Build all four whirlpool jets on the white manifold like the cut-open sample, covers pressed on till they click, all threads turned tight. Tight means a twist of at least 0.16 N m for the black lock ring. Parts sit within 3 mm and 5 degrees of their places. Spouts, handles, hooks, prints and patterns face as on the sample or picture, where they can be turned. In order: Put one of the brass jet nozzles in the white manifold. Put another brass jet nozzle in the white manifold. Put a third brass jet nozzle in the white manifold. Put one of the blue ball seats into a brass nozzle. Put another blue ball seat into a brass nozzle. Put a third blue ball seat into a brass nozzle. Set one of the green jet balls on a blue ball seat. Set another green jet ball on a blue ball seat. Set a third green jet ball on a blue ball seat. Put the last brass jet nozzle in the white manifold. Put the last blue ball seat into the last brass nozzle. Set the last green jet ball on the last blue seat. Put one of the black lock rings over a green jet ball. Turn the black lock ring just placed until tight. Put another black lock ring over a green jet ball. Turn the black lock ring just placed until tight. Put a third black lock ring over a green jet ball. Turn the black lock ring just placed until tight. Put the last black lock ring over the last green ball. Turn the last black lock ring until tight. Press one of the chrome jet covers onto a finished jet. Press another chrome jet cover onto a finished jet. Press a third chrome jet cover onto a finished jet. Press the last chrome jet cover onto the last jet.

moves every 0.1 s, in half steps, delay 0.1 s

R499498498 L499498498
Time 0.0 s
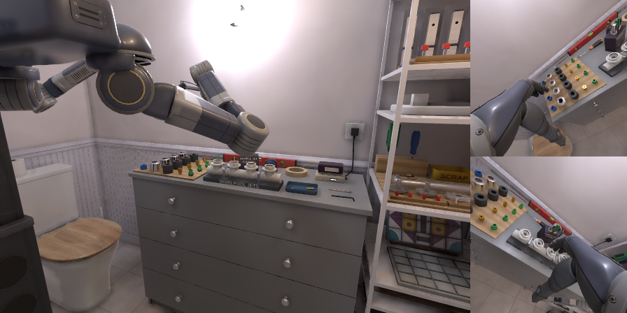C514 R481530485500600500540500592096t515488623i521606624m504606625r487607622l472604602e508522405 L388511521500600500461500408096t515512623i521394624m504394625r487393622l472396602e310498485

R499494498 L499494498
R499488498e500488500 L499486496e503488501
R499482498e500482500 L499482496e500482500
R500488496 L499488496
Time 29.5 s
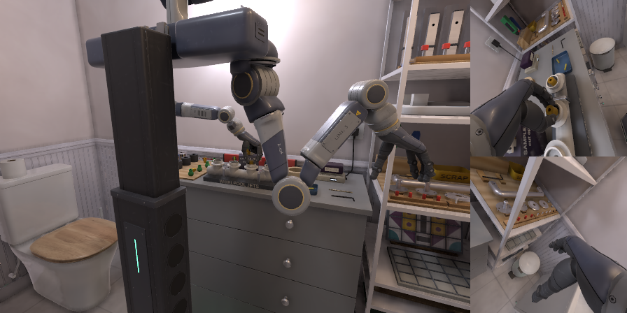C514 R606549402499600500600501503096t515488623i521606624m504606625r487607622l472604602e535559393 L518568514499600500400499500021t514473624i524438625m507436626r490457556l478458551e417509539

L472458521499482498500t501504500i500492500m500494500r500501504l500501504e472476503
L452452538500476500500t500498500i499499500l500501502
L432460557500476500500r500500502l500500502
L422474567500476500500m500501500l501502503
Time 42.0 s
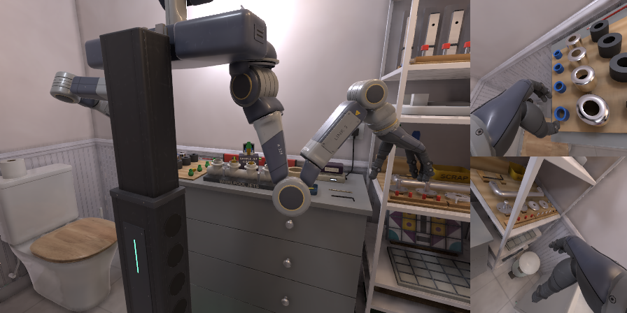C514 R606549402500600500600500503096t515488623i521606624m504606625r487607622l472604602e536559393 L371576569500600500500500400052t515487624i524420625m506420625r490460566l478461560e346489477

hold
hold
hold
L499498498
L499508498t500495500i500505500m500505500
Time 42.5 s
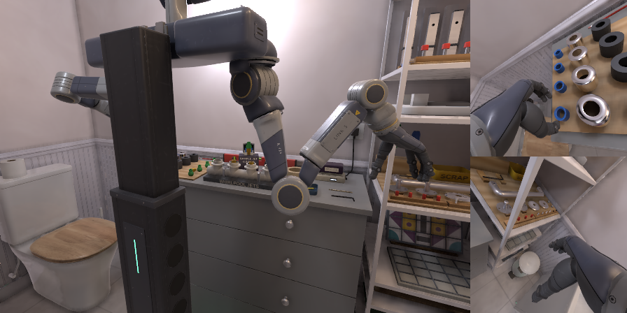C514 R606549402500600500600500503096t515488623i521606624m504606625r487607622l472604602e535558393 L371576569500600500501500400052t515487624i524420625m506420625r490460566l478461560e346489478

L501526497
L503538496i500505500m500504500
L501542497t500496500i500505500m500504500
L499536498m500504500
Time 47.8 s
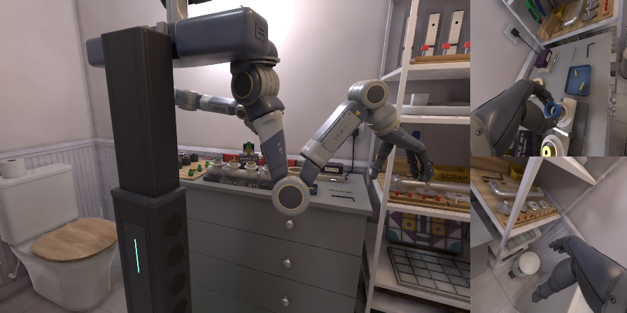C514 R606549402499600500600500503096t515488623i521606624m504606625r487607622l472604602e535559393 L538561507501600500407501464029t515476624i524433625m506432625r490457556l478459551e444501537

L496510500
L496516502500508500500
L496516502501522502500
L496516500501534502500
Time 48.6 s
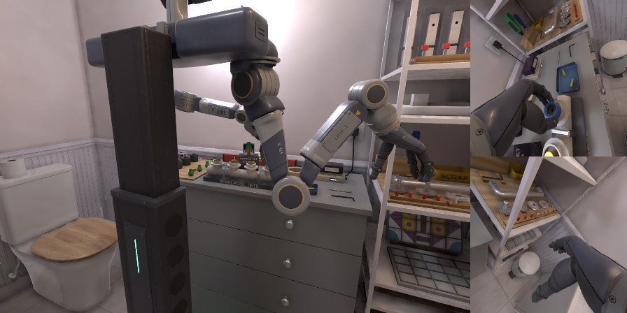C514 R606549402500600500600500503096t515488623i521606624m504606625r487607622l472604602e535558393 L537567507500600500400500496029t516476624i524433625m506433625r490457556l478459551e440502538

hold
hold
hold
hold
L497500499t500491498i500504499m500504499
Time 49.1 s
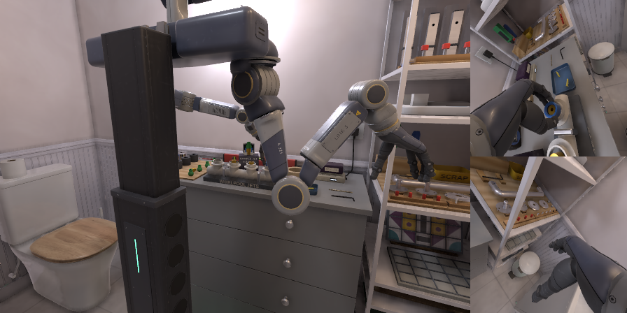C514 R606549402499600500600501503096t515488623i521606624m504606625r487607622l472604602e535558393 L537568507500600500400500505029t516476624i524433625m506433625r490457556l478459551e440502538

L497502499t500497500i500501500m500501500
Lt500501500i500499500m500499500
Lt500502500i500498500m500498500
Lt500503500i500496500m500496500
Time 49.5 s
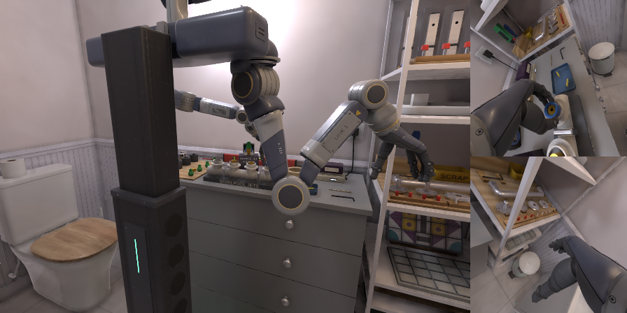C514 R606549402499600500600500503096t515488623i521606624m504606625r487607622l472604602e535558393 L537568507500600500400500505032t515479625i524432625m506432625r490457556l478459551e440502538

L497498499t500504500i500495500m500495500
L497486499500496500500t500507500i500490500m500490500r500502504l500500503
L496472500500490500500r500501504l500501503
L488466504500484500500r500502507l501502506
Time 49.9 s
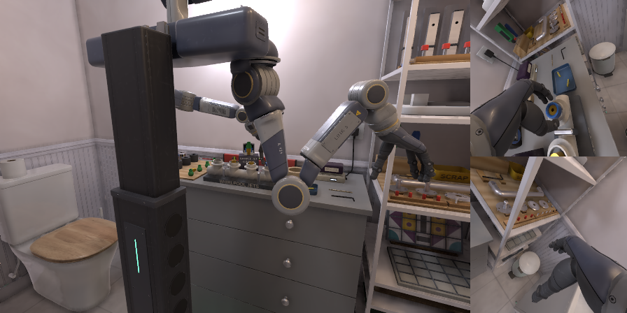C514 R606549402499600500600501503096t515488623i521606624m504606625r487607622l472604602e535558393 L537565507499600500400499501048t515485625i524422625m506422625r490458559l478459553e440501538

L478466509499478498500
L455474521500476500500r499500503l500500503e461484511
L430486534500476500500r500500502l500500502e439482513
L412492543500476500500r500500502e414488512
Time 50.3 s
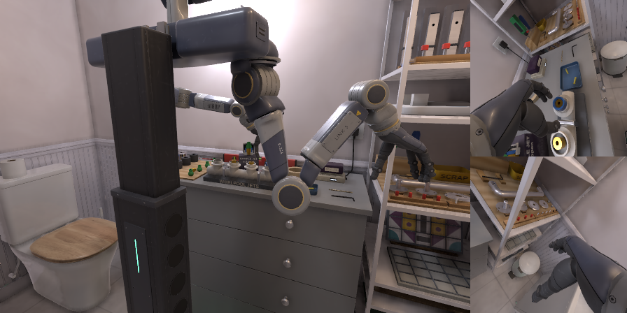C514 R607549402499600500600501503096t515488623i521606624m504606625r487607622l472604602e535559393 L528560512500600500401500484051t515486624i524421625m506420625r490459564l478461558e431497541

L405496546500476500500e406498505
L405498546500476500500r500500501l501500501e401500499
L405502546500476500500e403498491
L405504546501476502500e402496484
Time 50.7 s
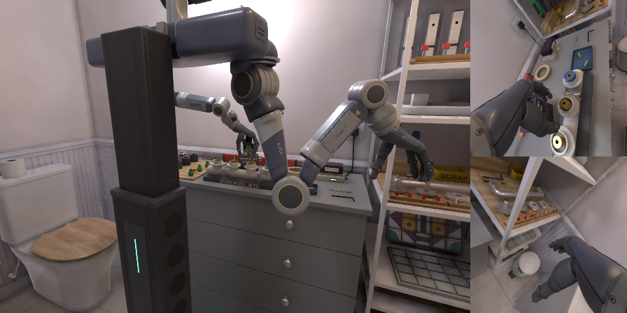C514 R606549402499600500600501503096t515488623i521606624m504606625r487607622l472604602e535558393 L507560523501600500406501465051t515486624i524421625m506420625r490459566l479461559e408497540

L405504546499476503500e403492477
L405504546498476501500e403492468
L405504546500478500500e406490460
L403504547501478502500e407492453
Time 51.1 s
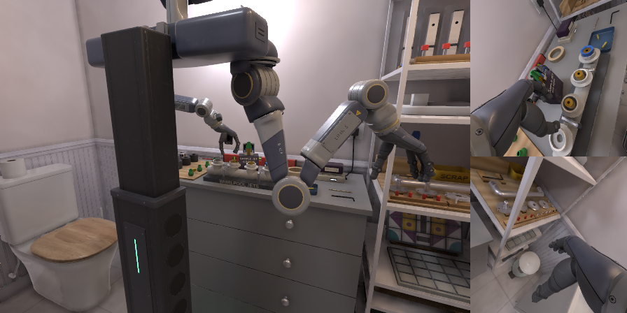C514 R606549402499600500600501503096t515488623i521606624m504606625r487607622l472604602e535558393 L486561533500600500414500449051t515486624i524421625m506420625r490459566l479461559e386495533

L403506547501476502500e413490448
L405508548500476500500e425488444
L407508547500476500500e430486441
L406508545500476500500e438484440
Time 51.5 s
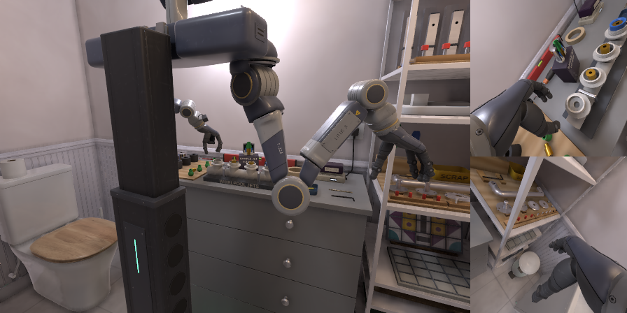C514 R606549402500600500600500503096t515488623i521606624m504606625r487607622l472604602e535559393 L465562544500600500425500434051t515486624i524421625m506420625r490459566l479461559e368493520

L405508546501476502500
L405508548501476502500
L405508548500476500500
L405510546500476500500e467480449
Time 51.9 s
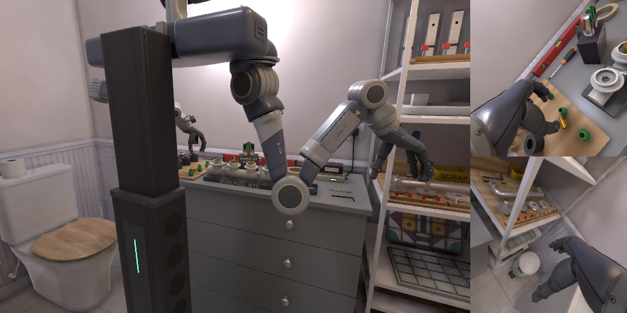C514 R606549402500600500600500503096t515488623i521606624m504606625r487607622l472604602e535558393 L444564555500600500439500421051t515486624i524421625m506420625r490459566l479461559e357490507

L406510545500476500500
L407510547500476500500
L405510546501476502500
L405510546501476502500e489492474
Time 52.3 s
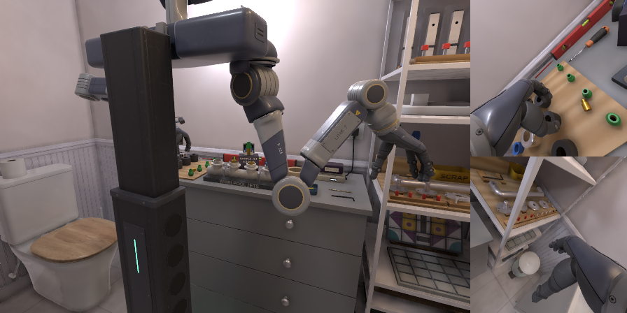C514 R606549402500600500600500503096t515488623i521606624m504606625r487607622l472604602e535559393 L423567566500600500454500411051t515486624i524421625m506420625r490459566l479461559e352487498

L406512545500476500500e494490483
L406512545500476500500
L406514545500476500500
L406516545500476500500
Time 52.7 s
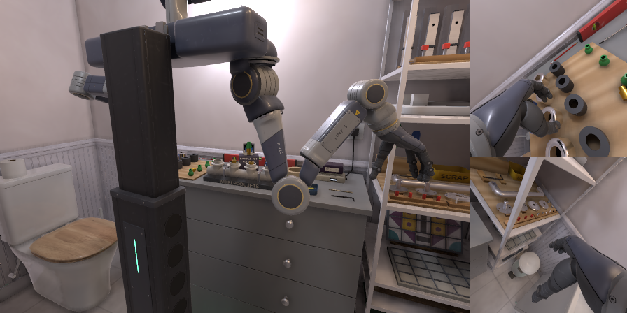C514 R606549402500600500600500503096t515488623i521606624m504606625r487607622l472604602e535558393 L402570576500600499472499404051t515486624i524421625m506420625r490459566l479461559e351487494

L408516544501476502500e500510500
Re500500500 L416516543501476502500e503510505
L427516537500476500500e502516508
L447518524502480499500e504516507
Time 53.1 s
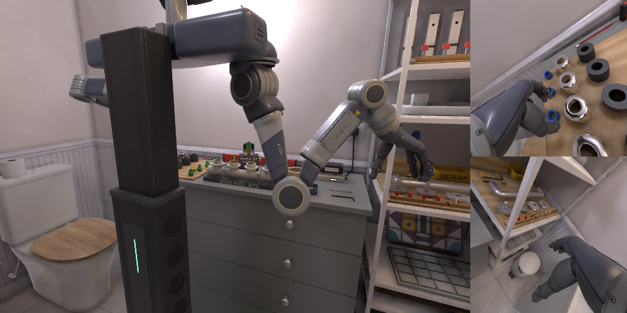C514 R606548402500600500600500503096t515488623i521606624m504606625r487607622l472604602e535558393 L383574586500600499490499401051t515486624i524421625m506420625r490459566l479461559e351490495

L471516513503486501500
L487506505501492502500
hold
hold
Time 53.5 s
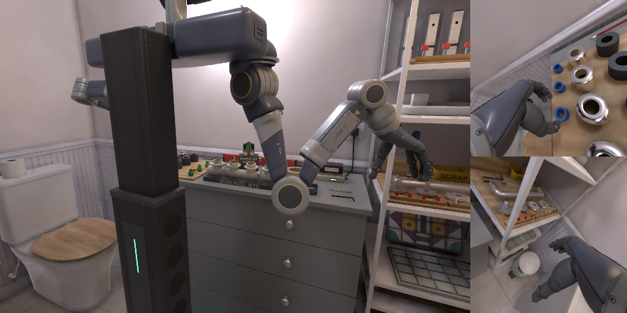C514 R606548402500600500600500503096t515488623i521606624m504606625r487607622l472604602e535559393 L379576588500600500497500400051t515486624i524421625m506420625r490459566l479461559e351492496

hold
hold
L501498497
L502498495
hold
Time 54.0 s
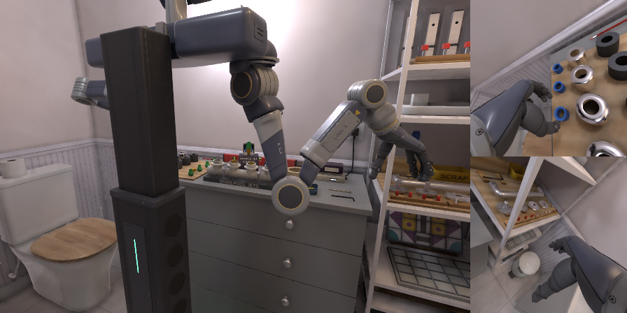C514 R606548402500600500600500503096t515488623i521606624m504606625r487607622l472604602e535559393 L379576588500600500497500400051t515486624i524421625m506420625r490459566l479461559e351492496

hold
hold
L500516500t500495500i500505500m500504500
L500536500
L500542500t500495500i500505500m500505500
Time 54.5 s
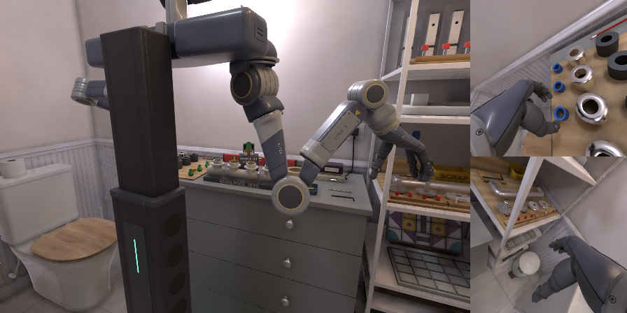C514 R606549402500600500600500503096t515488623i521606624m504606625r487607622l472604602e535559393 L379579588500600500497500400046t515484625i524423625m506423625r490459566l479461559e352494496

L499538498t500496500i500505500m500504500e504524504
L498530496t500496500i500505500m500504500e505512509
L501520497t500496500i500505500m500504500e504510507
Lt499495500i500505500m500504500
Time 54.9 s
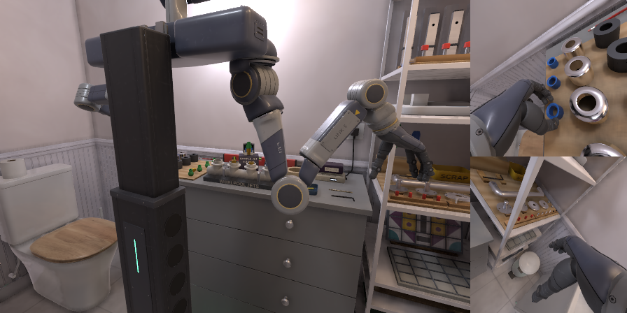C514 R606549402500600500600500503096t515488623i521606624m504606625r487607622l472604602e536559393 L379587588500600500497500400035t516479625i524429625m506428625r490459566l479461559e353498498

Lt499495500i500505500m500504500
Lt499500500i500501500m500504500
Lt501497499i499502499m500501500
Lt501492498i499503499m500501499r500500499l500500499
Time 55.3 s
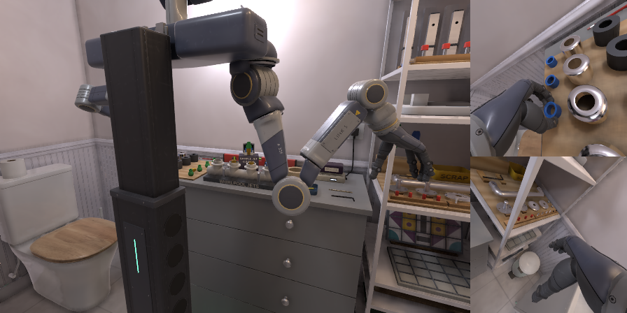C514 R606549402500600500600500503096t515488623i521606624m504606625r487607622l472604602e536559393 L379587588500600500497500400031t514478625i524432626m506431625r490459566l479461559e353499498

Lt502487497i499505499m500503499r500500497l500500497
L499486498500504500500t501487498i499506499m500505499
L503468496500508500500r500500497l501500497
L512444489500514500500t501489498i499507498m500505498r500500497
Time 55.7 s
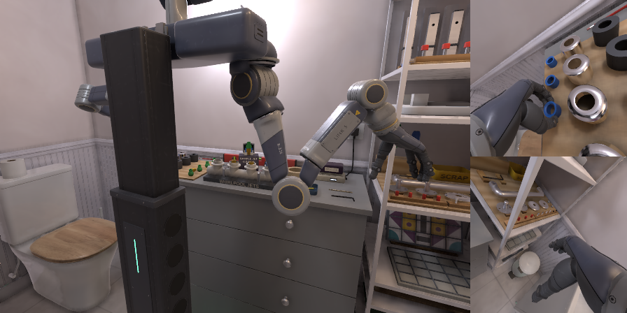C514 R606549402500600500600500503096t515488623i521606624m504606625r487607622l472604602e536559393 L379585588500600500495500400029t515475624i524432626m507431625r490459563l479461557e352496497

L527426482500518500500l501499498
L548426471500518500500r500500497l500500498e493446481
Re498498501 L570434462500520500500e496448488
L582444454500520500500r500499497l500500498e500456491
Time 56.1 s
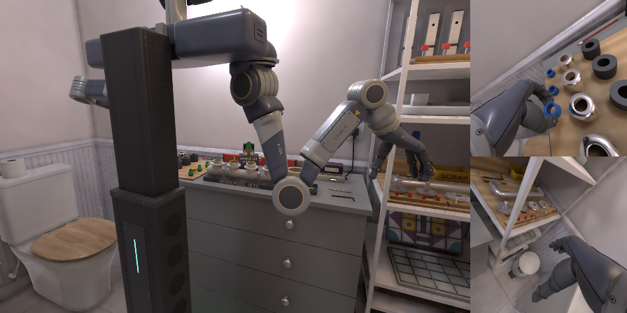C514 R606549402500600500600500503096t515488623i521606624m504606625r487607622l472604602e536559393 L385572585500600500483500401029t515475625i524433625m507431625r490459560l479460554e351489494

L586454452499518498500e503462496
L589466450499518498500e503478501
L592470451500520500500r499499498l500499499e507480510
L592476451500520500500e507484514
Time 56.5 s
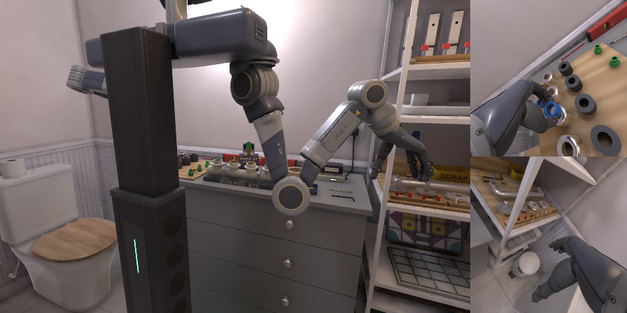C514 R606548402500600500600500503096t515488623i521606624m504606625r487607622l472604602e535559393 L407561573500600500467500405029t515475625i524433625m507431625r491459557l479460552e351479494

L593480448499520498500e510492520
L593482448499520498500r500499499l500499499e514498529
L594484448500518500500e515504535
L594488448500518500500e520508544
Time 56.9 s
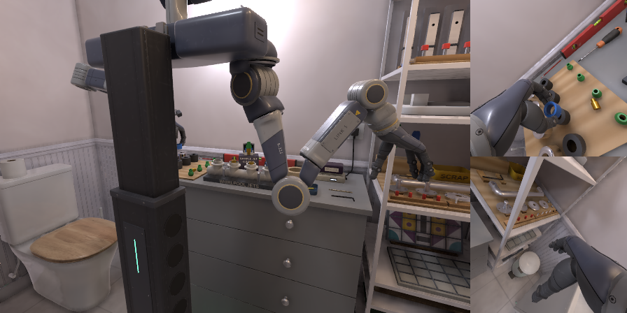C514 R606549402500600500600500503096t515488623i521606624m504606625r487607622l472604602e535559393 L428557562500600500453500412029t515475625i524433625m507431625r490458556l478459551e354479500

L594490450499520498500e528512551
L593492448499520498500e535514556
L594494448499520498500e542518561
L594494448500520500500e550520567
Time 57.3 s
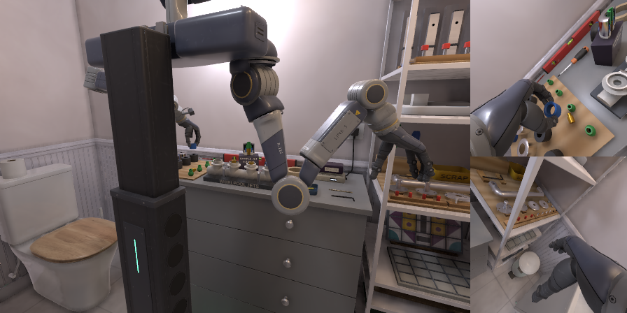C514 R606549402500600500600500503096t515488623i521606624m504606625r487607622l472604602e535558393 L446555552500600500442500418029t515475625i524433625m507431625r490457556l478459551e359481509

L593496448500518500500e562520569
L593498448500518500500e571520569
L594500448500520500500e579520567
L594500448499520498500e587520561
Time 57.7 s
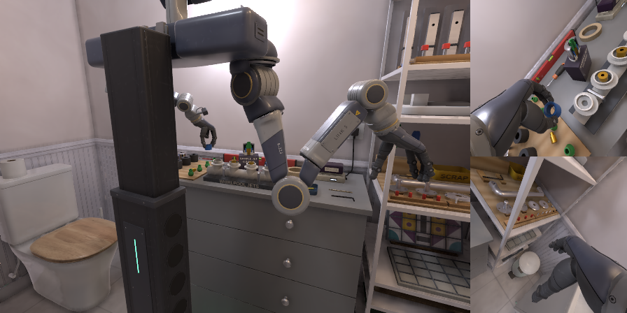C514 R606549402500600500600500503096t515488623i521606624m504606625r487607622l472604602e535559393 L468555541499600500431500428029t515475625i524433625m507431625r490457556l478459551e372485524

L593502448501518497500e592522554
L593504448502518499500e603520549
L593504448500520500500e606518541
L593508448500520500500e603514531
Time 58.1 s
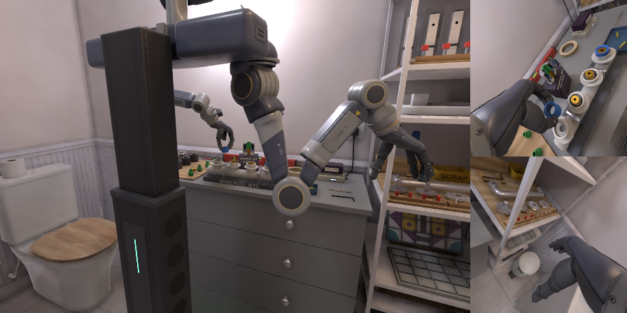C514 R606548402500600500600500503096t515488623i521606624m504606625r487607622l472604602e535558393 L492555529500600500420500440029t515475625i524433625m507431625r490457556l478459551e400490539

L589512450499520498500e606516518
L584512453499520498500
L575514458499518498500
L550516470502516499500
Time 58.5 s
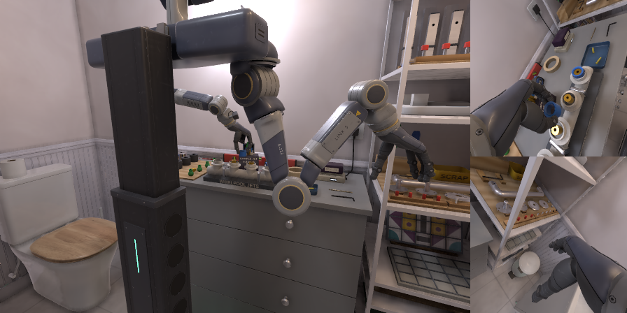C514 R606549402500600500600500503096t515488623i521606624m504606625r487607622l472604602e536559393 L510558519500600500412499452029t515475625i524433625m507431625r490457556l478459551e416493541

L525514483502512499500
L508506494
L499500498499502498500
hold
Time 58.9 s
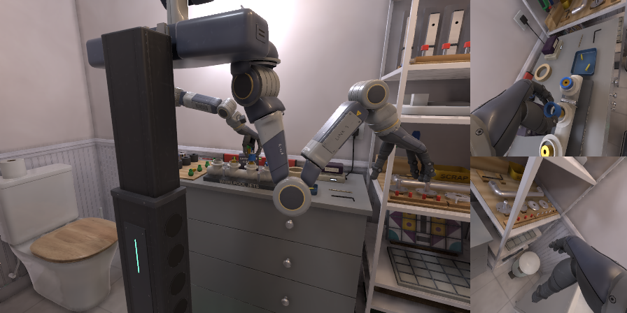C514 R606549402500600500600500503096t515488623i521606624m504606625r487607622l472604602e536559393 L518561515500600500408500460029t515475625i524433625m507431625r490457556l478459551e425496541

hold
hold
Lt500489497i500506499
hold
L496500500
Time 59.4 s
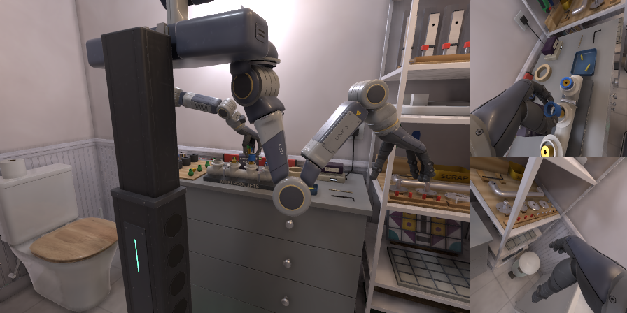C514 R606549402499600500600501503096t515488623i521606624m504606625r487607622l472604602e536559393 L518561515500600500408500460029t515475624i524433625m507431625r490457556l478459551e424496541

hold
hold
hold
L496506497e502500499
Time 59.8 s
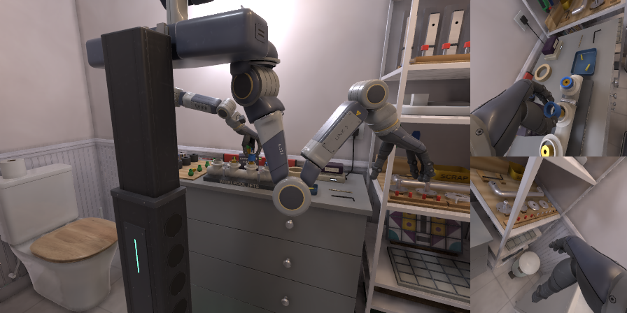C514 R606549402499600500600501503096t515488623i521606624m504606625r487607622l472604602e536559393 L518561515500600500408500460028t514475624i525433625m507431625r490457556l478459551e424496541

L496514497500502500500e500502500
L495518498502516499500e493502499
L495518498500530500500e487496500
L496516500500534500500e489486501
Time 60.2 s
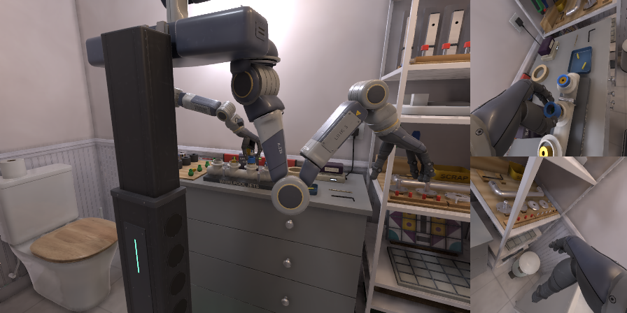C514 R606549402499600500600501503096t515488623i521606624m504606625r487607622l472604602e535558393 L517564515500600500405500468028t514475624i525433625m507431625r490457556l478459551e423496541

L497514499500536500500t502489498
L497510499500536500500
L497506499499534498500
L498502501499520498500
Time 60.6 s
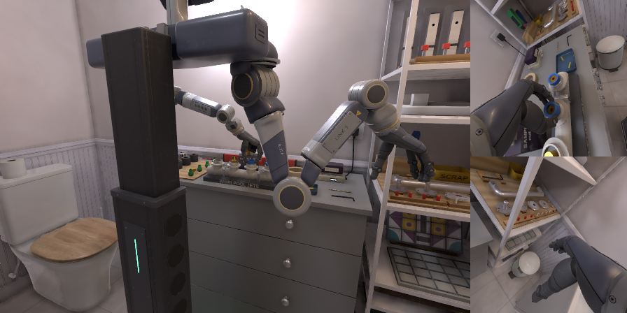C514 R606549402500600500600500503096t515488623i521606624m504606625r487607622l472604602e536559393 L517568515499600500400499495029t515475624i525433625m507431625r490457556l478459551e421493541

L498500501
hold
hold
Lt501492498i499504499m499504499
L497502499t500497500i500501500m500501500
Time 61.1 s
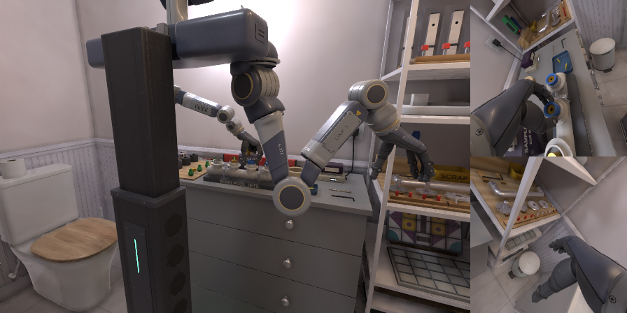C514 R606549402500600500600500503096t515488623i521606624m504606625r487607622l472604602e536559393 L517568515500600500400500500029t515475624i525433625m507431625r490457556l478459551e421492541

Lt500501500i500499500m500499500
Lt500502500i500498500m500498500
Lt500503500i500496500m500496500
L497498499t500504500i500496500m500495500
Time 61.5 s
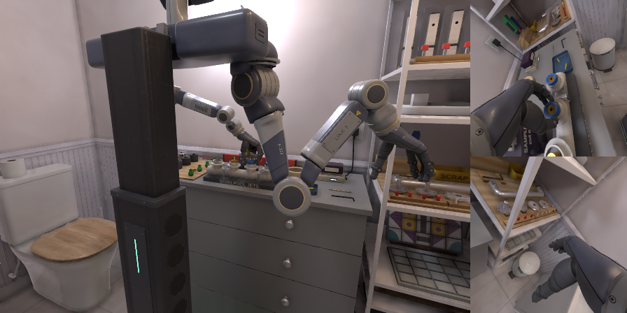C514 R606549402500600500600500503096t515488623i521606624m504606625r487607622l472604602e536559393 L517568515500600500400500500034t515478624i525430626m506429625r490457556l478459551e421492541

L497486499500496500500t500508500i500490500m500491500r500501504l500501504
L492472502500490500500m500493500l500501503
L475464513502482499500i499494500r500502506l501502506e475478499
L455464527500476500500l500500503e452472498
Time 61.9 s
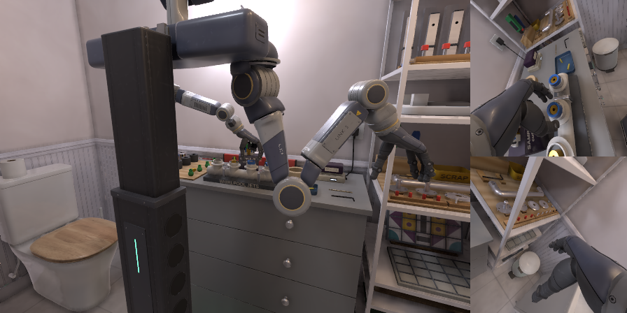C514 R606549402499600500600501503096t515488623i521606624m504606625r487607622l472604602e536559393 L516564516500600500400500495049t514485625i525421626m506421625r490458559l478460554e420491541

L435470544500474500500r500500502l500500503e429470493
L418478555500474500500r500500502l500500502
L412484560500474500500r500500502
L412490560500474500500r500501503e409480472
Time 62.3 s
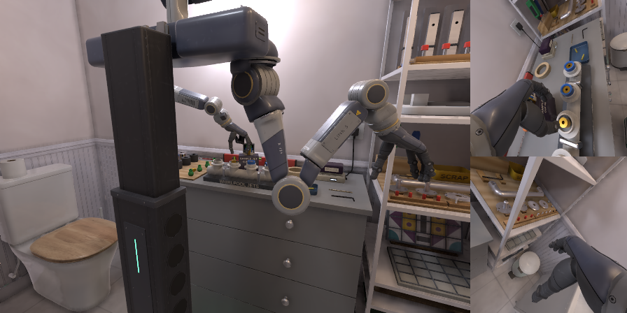C514 R606549402499600500600501503096t515488623i521606624m504606625r487607622l472604602e535558393 L499558528500600500404500472051t514486624i524420626m506420625r490459564l478460558e399485538

L412494560500474500500r500500502l501500501
L411498559500474500500r500500502
L411500559501474502500e425484458
L412500560501474502500l500501501e435480457
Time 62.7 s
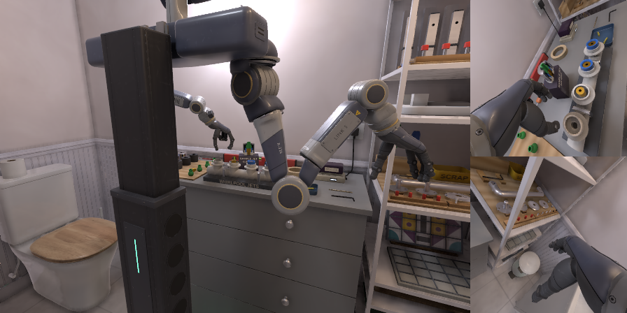C514 R606549402499600500600501503096t515488623i521606624m504606625r487607622l472604602e535558393 L479557542500600500412501453051t514486624i524420626m506420625r490460566l479460559e381481529

L414502560500474500500e442486456
L412504560500474500500
L413504562500474500500
L414506560498474501500e462492461
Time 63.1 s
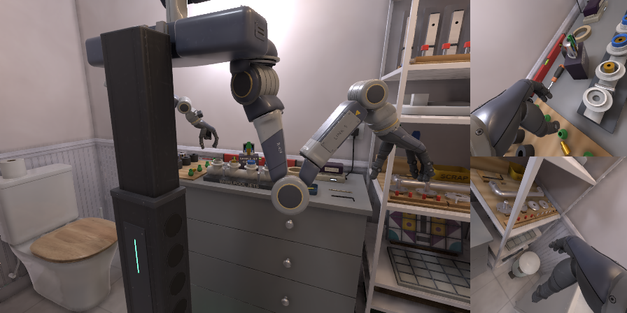C514 R606549402500600500600500503096t515488623i521606624m504606625r487607622l472604602e535558393 L462558554500600500421501438051t514486624i524420626m506420625r490460566l479461560e371479522

L414506560501474502500e471490465
L414506560501474502500e472496467
L414508560500474500500e477502472
L412510560500474500500e482508478
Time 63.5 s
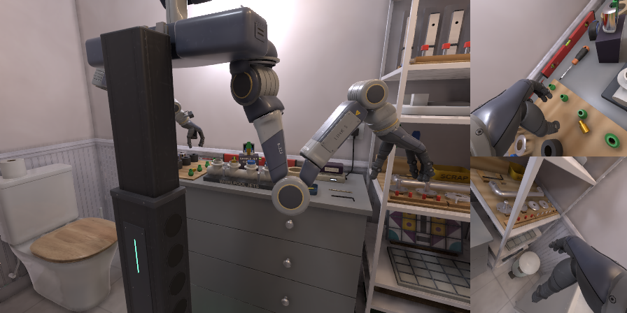C514 R606549402500600500600500503096t515488623i521606624m504606625r487607622l472604602e535558393 L440560569500600500437500422051t514486624i524420626m506420625r490460566l479461560e362478512

L412512560500474500500e483506480
L414512560500474500500
L415512559501474502500
L415514559501472502500e492518493
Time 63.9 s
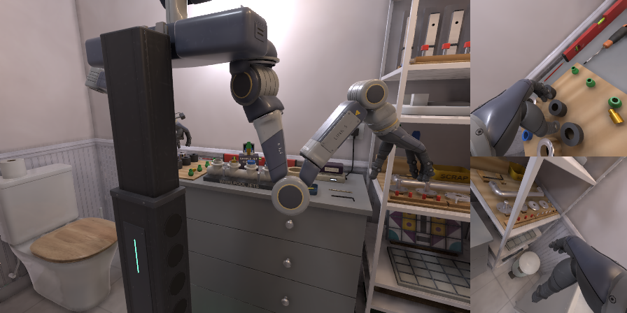C514 R606549402500600500600500503096t515488623i521606624m504606625r487607622l472604602e535559393 L421563583500600499454499411051t514486624i524420626m506420625r490460566l479461560e359481508

L414516560502472499500e498518501
L413520558502474499500e499522503
L414522557501474502500e505524511
L417524558501474502500e507530514
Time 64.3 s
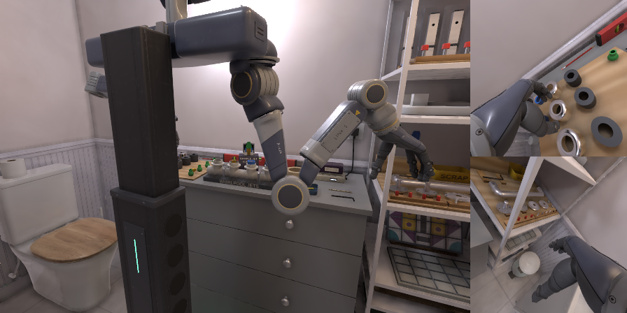C514 R606549402500600500600500503096t515488623i521606624m504606625r487607622l472604602e535558393 L404567595501600500471500404051t514486624i524420626m506420625r490460566l479461560e358485508

Re499498503 L425528551500474500500e511532517
L435534544501474502500e516526519
L458532528501478502500e515522521
L480520513503484501500e511504512
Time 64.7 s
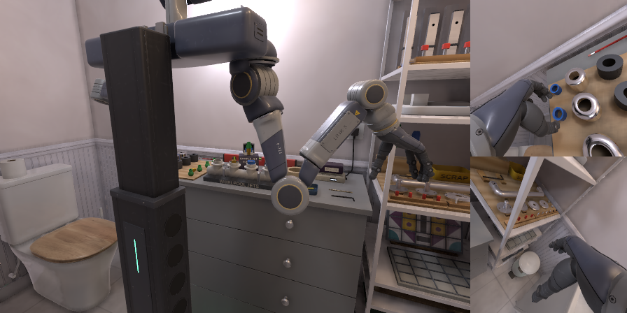C514 R606548402500600500600500503096t515488623i521606624m504606625r487607622l472604602e536559393 L388575606500600499492499400051t514486624i524420626m506420625r490460566l479461560e361493513

Re498498501 L493510504503492501500
hold
hold
L501496497500500500500
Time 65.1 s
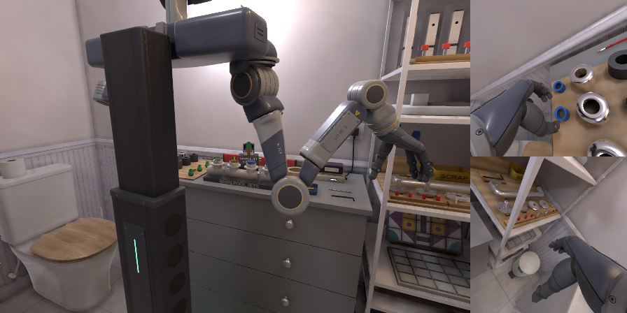C514 R606548402500600500600500503096t515488623i521606624m504606625r487607622l472604602e535559393 L387576607500600500496500400051t514486624i524420626m506420625r490460566l479461560e362493513

L501502497t501496500i500505500m500504501
L501516497t501495500
L503532496t500495500i500505500m500505500
L503540496t500496500i500506500m500506500
